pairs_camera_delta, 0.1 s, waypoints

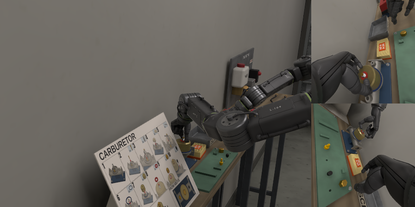R 279 121 1741, -21 88 44, -96 -9 -27, 21, tips 13 16 104, 13 62 105, 5 37 62, -8 33 55, -18 33 50. L 106 142 1603, -2 97 25, 26 25 -93, 20, tips 14 -16 91, 14 -60 92, 5 -37 61, -8 -34 53, -18 -34 48. Base. Camera 661, 5 -96 -27

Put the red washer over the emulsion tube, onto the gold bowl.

R: position x=-1 y=+19 z=+5 rotation rx=-6.2 ry=+9.4 rz=-1.3 grip=+1 thumb thumb_x=+0 thumb_y=+0 thumb_z=+0 index index_x=+0 index_y=-1 index_z=+0 middle middle_x=+0 middle_y=-1 middle_z=+0 ring ring_x=+0 ring_y=+0 ring_z=+0 little little_x=+0 little_y=+0 little_z=-1 | L: position x=+1 y=-17 z=-10 rotation rx=+0.9 ry=-0.1 rz=+0.3 grip=-2 thumb thumb_x=+0 thumb_y=-2 thumb_z=+0 index index_x=+0 index_y=-1 index_z=+0 middle middle_x=+0 middle_y=+0 middle_z=+1 ring ring_x=+0 ring_y=+0 ring_z=+2 little little_x=+1 little_y=+1 little_z=+0 | base forward=+0 left=+0 turn_left=+0.0
